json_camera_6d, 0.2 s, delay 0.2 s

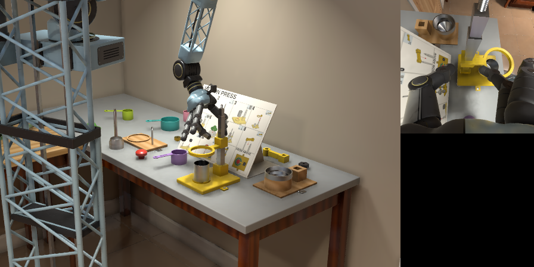R 55 -5 2127, 39 88 -28, -78 15 -61, 54, tips 0 -40 176, 30 120 161, 0 38 178, -30 124 158. Base. Camera 851, 1 -95 -32
{"arm": {"position": [0.055, -0.005, 2.127], "rotation": [0.493, -0.456, -0.741, -0.779, 0.148, -0.609], "gripper": 0.054, "thumb": [0.000, -0.040, 0.176], "index": [0.030, 0.120, 0.161], "middle": [0.000, 0.038, 0.178], "ring": [-0.030, 0.124, 0.158]}, "base": [0.000, 0.000, 0.000]}

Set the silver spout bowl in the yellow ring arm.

{"arm": {"position": [0.049, -0.074, 2.114], "rotation": [0.492, -0.456, -0.742, -0.780, 0.148, -0.608], "gripper": 0.054, "thumb": [0.000, -0.039, 0.176], "index": [0.030, 0.125, 0.156], "middle": [0.000, 0.038, 0.178], "ring": [-0.030, 0.125, 0.157]}, "base": [0.000, 0.000, 0.000]}
